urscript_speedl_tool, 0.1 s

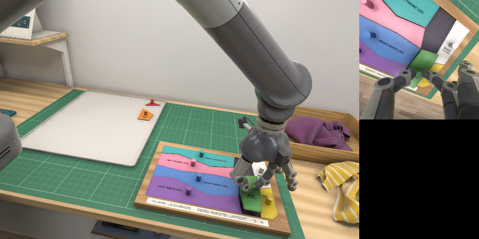R 227 423 414, 5 100 1, 95 -5 30, 8, tips 0 -18 175, 30 105 172, 0 13 177, -30 99 175. Camera 485, 4 50 86, 100 -8 0

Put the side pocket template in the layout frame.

speedl(in_tool([0.001, 0.002, 0.038, 0.00, 0.00, 0.00]), a=5)
rq_move(255)
set_thumb([0.000, 0.000, 0.000])
set_index([0.000, 0.000, 0.000])
set_middle([0.000, 0.000, 0.000])
set_ring([0.000, 0.000, 0.000])
